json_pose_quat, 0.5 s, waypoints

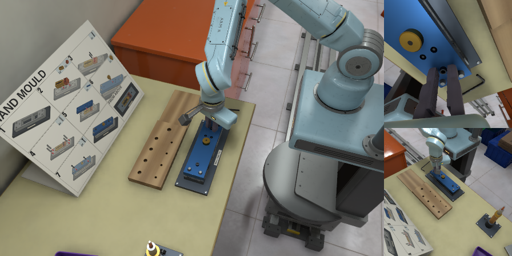R 429 290 805, 0 1 -100, 92 -39 0, 14. Camera 289 852 1520, 21 -58 -79, -95 -33 -1
{"arm": {"position": [0.429, 0.290, 0.805], "rotation": [0.001, -0.832, -0.554, -0.004], "gripper": 0.014}}

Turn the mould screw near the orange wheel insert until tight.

{"arm": {"position": [0.428, 0.297, 0.804], "rotation": [-0.001, -0.381, -0.924, -0.003]}}
